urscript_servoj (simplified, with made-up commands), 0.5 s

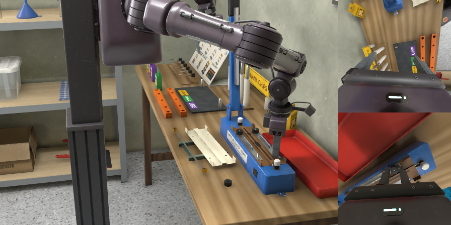R joints 77 45 -102 94 -69 -11 -15, 460 -221 84, -1 0 -100, -47 -88 0, 27. L joints 135 78 -133 127 -74 4 -150, 412 303 281, 19 -11 -98, -94 27 -22, 110. Torso joints 788. Base. Camera -105 -1372 726, 18 91 -38, 98 -20 -1
right: servoj([1.3364, 0.7939, -1.7833, 1.6362, -1.2033, -0.1867, -0.2564])
right: rq_move(193)
left: servoj([2.3581, 1.3696, -2.3137, 2.2086, -1.2956, 0.0688, -2.6136])
left: rq_move(0)
set_torso([0.788])
set_base([0.000, 0.000, 0.0000])

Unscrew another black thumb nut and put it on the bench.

right: servoj([1.2215, 0.8105, -1.6230, 1.6218, -1.2700, -0.2481, 0.8578])
set_base([0.000, 0.000, 0.0001])
